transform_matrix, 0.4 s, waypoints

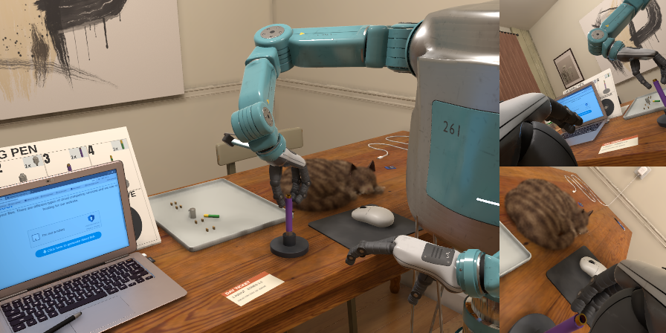R 325 -315 126, 0 1 -100, -98 -22 0, 26, tips 15 26 124, 24 67 125, 6 68 125. L 342 27 113, 12 -66 -74, -61 54 -58, 96, tips 15 12 123, 21 -106 124, 4 -106 125. Base. Camera 823 566 535, -40 -86 -31, -90 43 -4
right matrix: 0.222 -0.975 0.002 0.325 -0.975 -0.222 0.006 -0.315 -0.005 -0.003 -1.000 0.126; gripper: 0.026; thumb: 0.015 0.026 0.124; index: 0.024 0.067 0.125; middle: 0.006 0.068 0.125
left matrix: -0.784 -0.609 0.122 0.342 -0.523 0.542 -0.658 0.027 0.335 -0.580 -0.743 0.113; gripper: 0.096; thumb: 0.015 0.012 0.123; index: 0.021 -0.106 0.124; middle: 0.004 -0.106 0.125
base: 0.000 0.000 0.000

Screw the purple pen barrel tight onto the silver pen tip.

right matrix: 0.895 -0.446 0.002 0.324 -0.446 -0.895 0.002 -0.314 0.001 -0.002 -1.000 0.126; gripper: 0.020; thumb: 0.015 0.030 0.124; index: 0.024 0.062 0.125; middle: 0.006 0.062 0.125
base: 0.000 0.000 0.001
